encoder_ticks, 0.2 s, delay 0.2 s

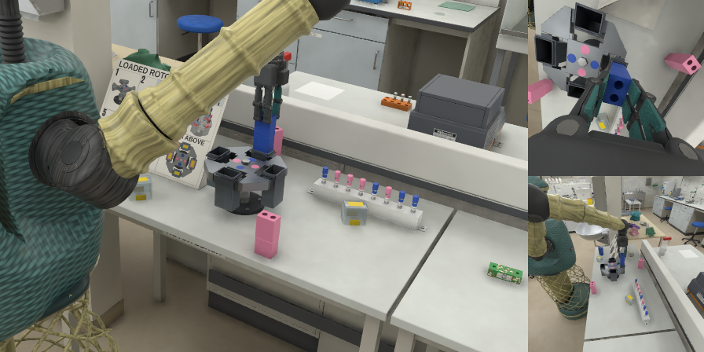R joints 137 27 44 107 128 64 -48, 696 -97 245, 0 0 -100, 98 20 0, 32. Torso joints 590. Base. Camera -518 -1110 881, 68 56 -46, 66 -74 7
3609,2356,2546,3268,3499,2771,1504,32,590,0,0,2048

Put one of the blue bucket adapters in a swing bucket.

3577,2344,2520,3284,3468,2717,1523,22,590,0,0,2048
